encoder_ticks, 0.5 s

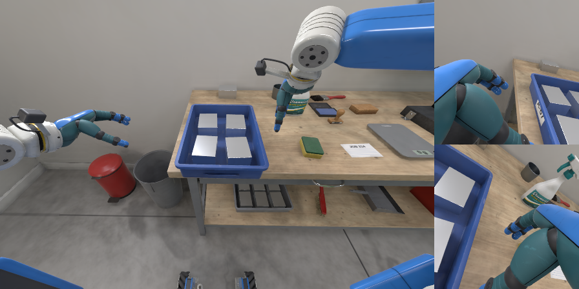R joints 117 75 -95 118 90 -81 87, 519 -182 193, -13 6 -99, 92 -38 -14, 87, tips 15 -3 125, 21 98 127, 4 100 126. L joints -5 67 25 135 75 -56 75, 479 262 183, 31 -76 -58, -94 -34 -6, 91, tips 15 6 124, 21 -99 126, 4 -100 125. Torso joints 556. Base. Head 0 43. Camera 134 1 451, 73 0 -68, 0 -100 0
3379,2906,963,3389,3076,1127,3040,87,15,-3,125,21,98,127,4,100,126,1991,2808,2335,3589,2902,1409,2904,91,15,6,124,21,-99,126,4,-100,125,556,0,0,2048,2047,2537

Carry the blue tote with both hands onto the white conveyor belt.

3359,2836,957,3281,3121,1086,3178,45,15,20,125,21,78,126,4,78,126,2321,2947,2025,3555,2834,1245,3242,46,15,-18,124,21,-76,126,4,-76,125,555,0,0,2048,2046,2537
